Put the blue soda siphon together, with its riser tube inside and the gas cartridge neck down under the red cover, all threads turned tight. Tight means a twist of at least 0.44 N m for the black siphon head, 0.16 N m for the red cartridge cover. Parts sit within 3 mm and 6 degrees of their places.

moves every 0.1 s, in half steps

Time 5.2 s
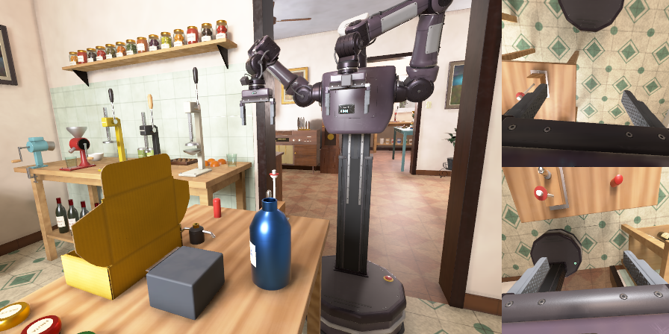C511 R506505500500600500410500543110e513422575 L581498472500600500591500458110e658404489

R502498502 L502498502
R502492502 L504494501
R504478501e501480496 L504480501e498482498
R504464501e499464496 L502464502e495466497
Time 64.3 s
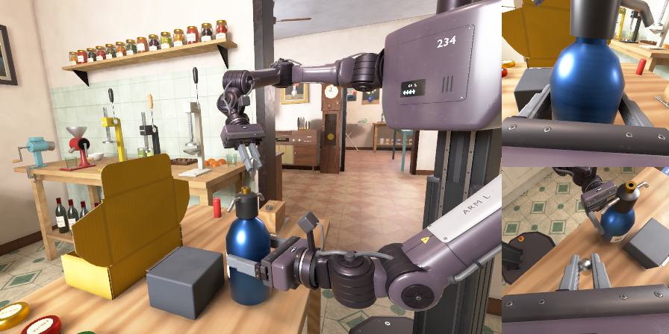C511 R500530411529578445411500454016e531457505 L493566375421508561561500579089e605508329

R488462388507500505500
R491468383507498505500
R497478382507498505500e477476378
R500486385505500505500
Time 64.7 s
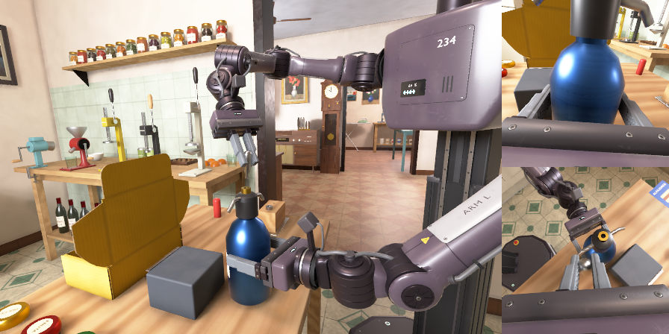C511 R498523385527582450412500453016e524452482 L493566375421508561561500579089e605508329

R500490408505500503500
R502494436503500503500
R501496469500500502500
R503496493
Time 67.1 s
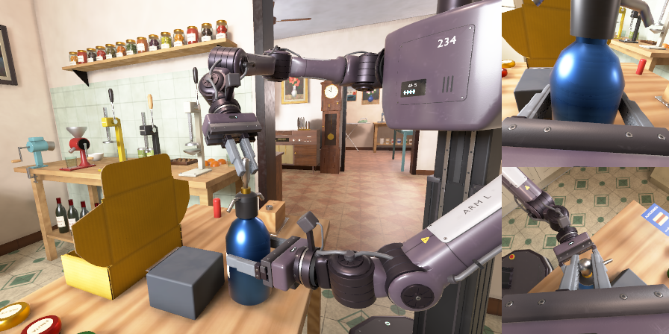C511 R497524370532574441412500452016e523456472 L493566375421509561561500579089e605507329

R500500508486500493500
hold
L504498499500500500500
hold
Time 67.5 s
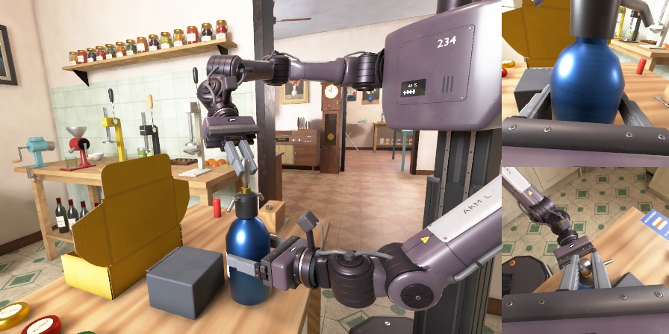C511 R497524371533571438412500453016e523459475 L493566375421509561561500579089e605507328

hold
R502502502
R502506502500500500520
R502506502
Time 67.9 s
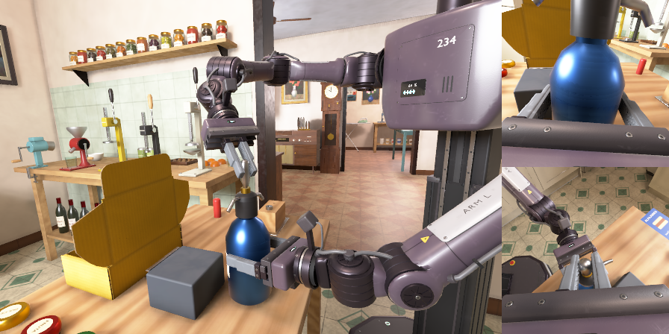C511 R497525371533571438412500453016e523460475 L493566375421509561561500579089e605507328

hold
hold
R504498501
hold
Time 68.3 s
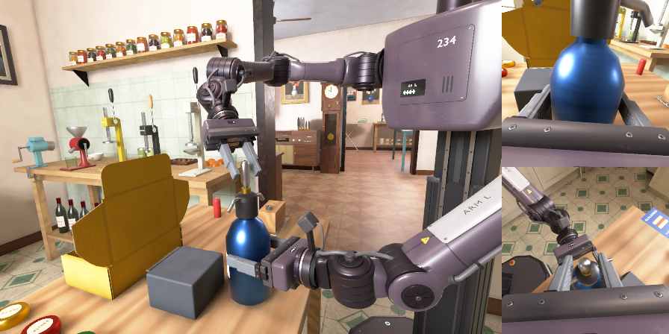C511 R497526371533571438412500453036e523460475 L493566375421508561561500579089e605507329

R502494502
R495474515
R487458536500498502524
R480468566505492511500
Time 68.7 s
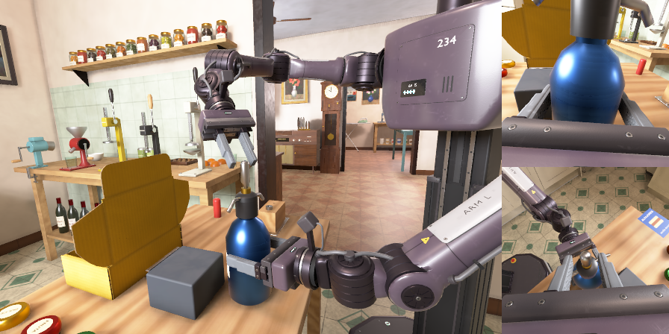C511 R494520377533572439413498451036e523457477 L493566375421508561561500579089e605507328

R475490591508486519500
R472508606509480525500e511464530
R472522615510476526500e512466528
R470528617512474526500e512470526
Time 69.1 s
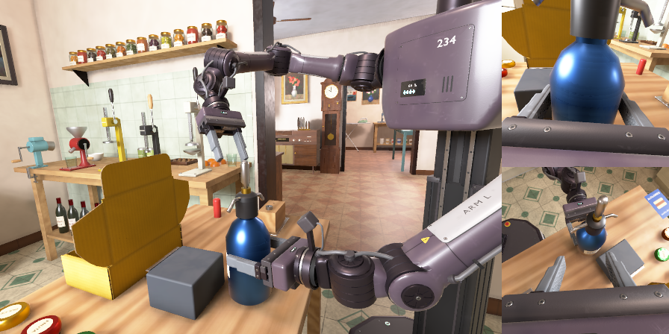C511 R488522398528581448421488440059e526449487 L493566375421509561561500579089e605507329

R470528615512474526500
R471528613511474524500e507494521
R472528615513472524500e504506520
R472528617515472523500e504510520
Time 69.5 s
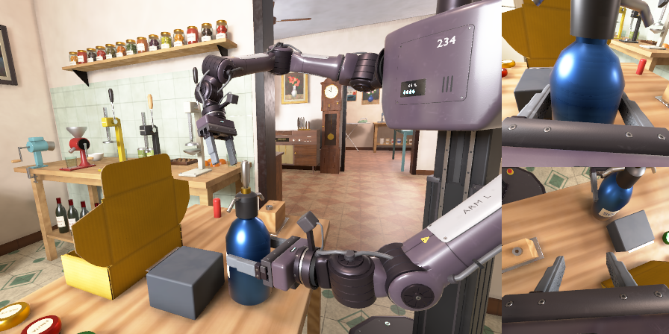C511 R479530427520590462441480422060e528447495 L493566375421509561561500579089e605507328

R472526615515472521500e503508516
R470526615517470521500e503506512
R470526615516470519500e502506510
R472526615516470519500
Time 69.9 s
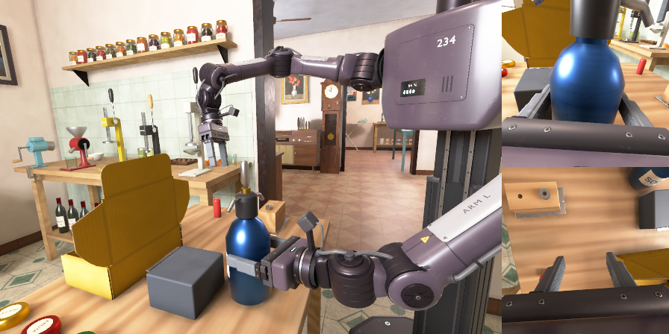C511 R473535450514596475460482410060e530448500 L493566375421509561561500579089e605507329

R471530613518470518500
R472544606520466518500e497524505
R476562595520464516500e495542507
R484582575517470513500e492550500
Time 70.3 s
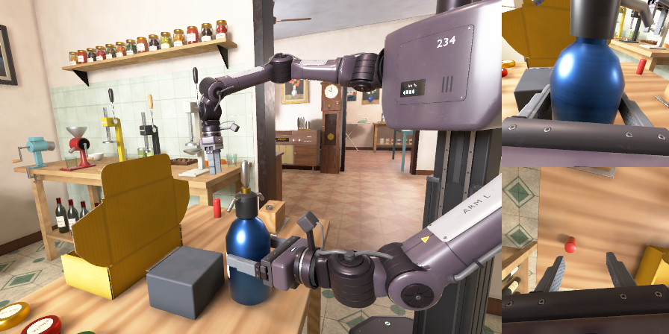C511 R465548476504600493489493401060e531453504 L493566375421509561561500579089e605507328

R487592552514480509500e487558488
R494580528510486506500e486550485
R500558510507490505500e488536484
R502528502e491522488
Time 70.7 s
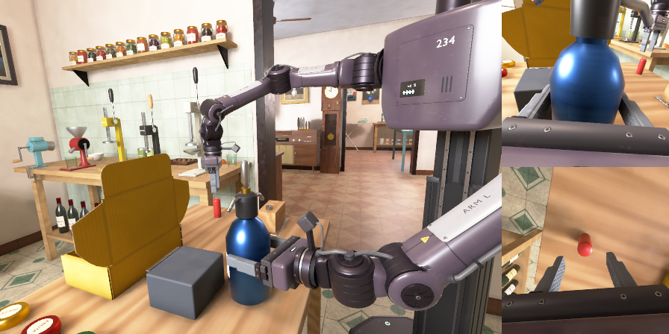C511 R464565481501600500499500400060e529463503 L493566375421509561561500579089e605507328

R504506499
R504498499
hold
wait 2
R503496497
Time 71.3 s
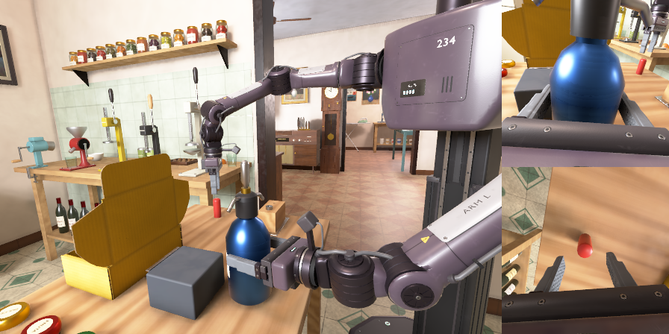C511 R464565481500600500499500400060e529464503 L493566375421509561561500579089e605507328

R503494497
hold
hold
hold
R504526501
